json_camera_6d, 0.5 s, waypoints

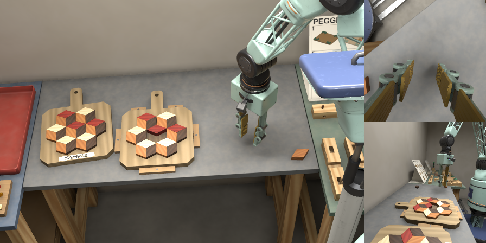R 223 41 1801, 4 65 76, -73 -50 46, 46. Base. Camera 2285, -6 -65 -76
{"arm": {"position": [0.223, 0.041, 1.801], "rotation": [-0.677, 0.580, -0.453, -0.735, -0.498, 0.461], "gripper": 0.046}, "base": [0.000, 0.000, 0.000]}

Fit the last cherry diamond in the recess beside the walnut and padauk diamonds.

{"arm": {"position": [0.375, 0.072, 1.781], "rotation": [-0.569, 0.651, -0.503, -0.820, -0.396, 0.413], "gripper": 0.046}, "base": [0.000, 0.000, 0.000]}
